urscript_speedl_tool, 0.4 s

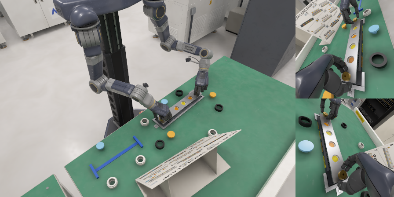R 52 856 673, 0 100 0, 100 0 -2, 35, tips 15 22 124, 24 72 126, 6 72 126, -10 40 66, -21 39 59. L 288 859 884, 0 100 0, 26 0 97, 34, tips 15 -22 124, 24 -72 125, 6 -72 125, -10 -40 66, -22 -40 59. Base. Camera 906, -2 72 69, 100 3 0

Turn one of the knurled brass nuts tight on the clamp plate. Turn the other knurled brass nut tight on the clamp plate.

speedl(in_tool([-0.002, 0.000, 0.000, 0.00, -0.01, -1.11]), a=5) # right
rq_move(162) # right
set_thumb([0.000, 0.000, 0.000]) # right
set_index([0.000, 0.000, 0.000]) # right
set_middle([0.000, 0.000, 0.000]) # right
set_ring([0.000, 0.000, 0.000]) # right
set_little([0.000, 0.000, 0.000]) # right
speedl(in_tool([-0.004, -0.002, -0.005, -0.01, 0.00, -1.11]), a=5) # left
rq_move(165) # left
set_thumb([0.000, 0.000, 0.000]) # left
set_index([0.000, 0.000, 0.000]) # left
set_middle([0.000, 0.000, 0.000]) # left
set_ring([0.000, 0.000, 0.000]) # left
set_little([0.000, 0.000, 0.000]) # left
set_base([0.000, 0.000, 0.000])
